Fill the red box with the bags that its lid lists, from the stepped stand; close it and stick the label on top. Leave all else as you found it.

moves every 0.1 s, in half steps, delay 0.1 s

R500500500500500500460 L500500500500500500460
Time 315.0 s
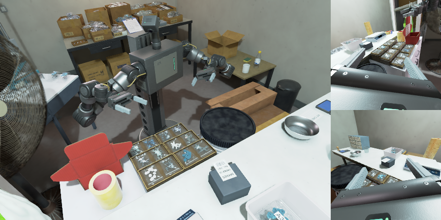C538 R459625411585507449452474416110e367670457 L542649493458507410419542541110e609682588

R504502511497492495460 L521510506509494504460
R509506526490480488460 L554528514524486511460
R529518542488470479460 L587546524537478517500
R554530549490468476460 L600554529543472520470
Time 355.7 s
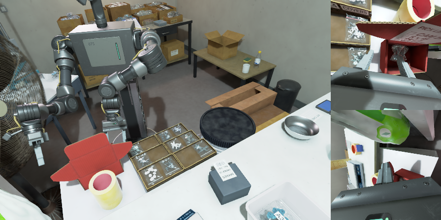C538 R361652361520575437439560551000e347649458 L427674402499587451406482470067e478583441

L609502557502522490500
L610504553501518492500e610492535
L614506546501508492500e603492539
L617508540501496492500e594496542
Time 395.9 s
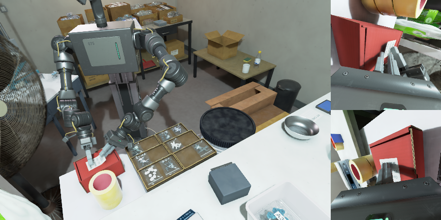C538 R396683381515576437459563566000e340663471 L408680392429555455454416471019e502607448

R500510500 L562476536
R500498500 L575464543e577460535
R506484503 L577440545e584446542
R525480517 L575422544e585434548
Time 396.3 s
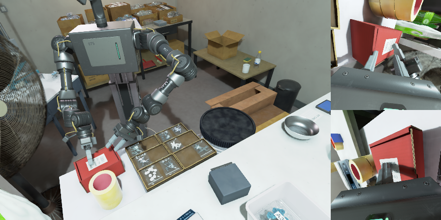C538 R396683381515577438458562566000e341663471 L420674399429555455454416471045e514603453

R544486528 L567416543e578436551
R538510527 L556422537e561446546
R518528512 L544438528e548454539
R502528500e489502504 L524462515500500500500
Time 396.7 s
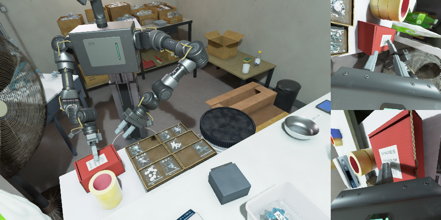C538 R402682385515577438458562567000e344663471 L432660407429555455454416471045e528591462

R496512497e497504504
R498498500
R502484502
R524480515 L500500498
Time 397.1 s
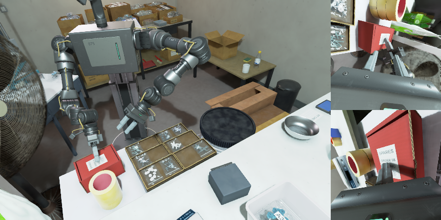C538 R402683385515577438458562566000e343664472 L434656408429555455454416471045e532588465

R544486528
R540510528
R518528512
R500528500
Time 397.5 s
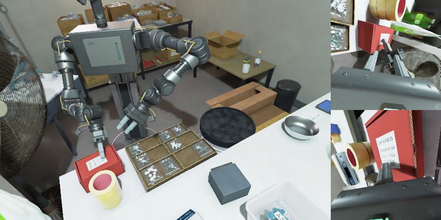C538 R409682390515577438458562567000e346663471 L434656408429555455454416471045e532588465

hold
hold
hold
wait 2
L500502498
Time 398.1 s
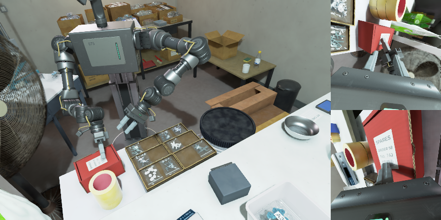C538 R409683389515576437458562566000e345663471 L434656408429555455454416471045e532588465

hold
L501502496
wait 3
R494488497
R490460498502500502540
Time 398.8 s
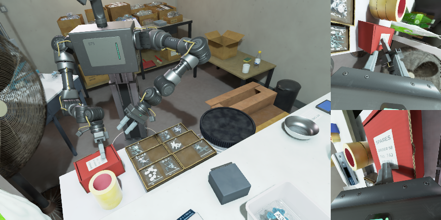C538 R409683389516576437458563566000e345663471 L434656407429555455454416471045e532588465

R476430498502500502540
R461414503500500500540
R444412508500500500540
R433414508500500500540
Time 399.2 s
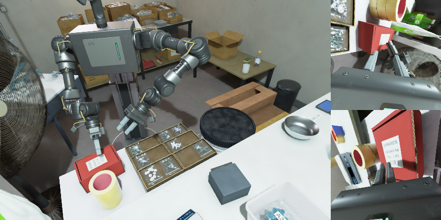C538 R406675389515577438458561567006e349664472 L434657407429555455454416471045e532588465

R438426507500500502528
R448442505
R469466504
R486484501
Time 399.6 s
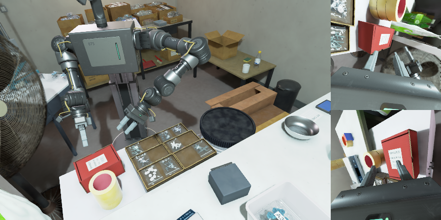C538 R394658390515577438457562566055e358664476 L434657407429555455454416471045e532588465

hold
hold
hold
hold
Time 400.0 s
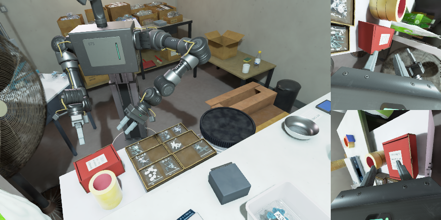C538 R392656391515577438457562566055e359664476 L434657407429555455454416471045e532588465

hold
R502498500
hold
hold
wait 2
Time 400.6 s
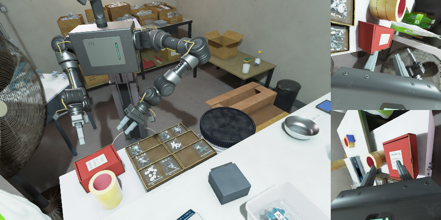C538 R392656391515577438457562566055e359664475 L434657407429555455454416471045e532588465

hold
hold
hold
hold
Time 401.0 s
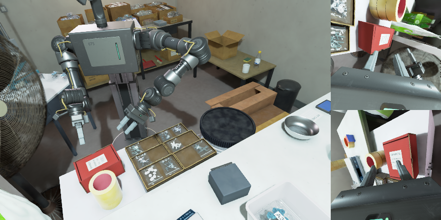C538 R392656391515577438457562566055e359664475 L434657407429555455454416471045e532588465

hold
hold
hold
hold
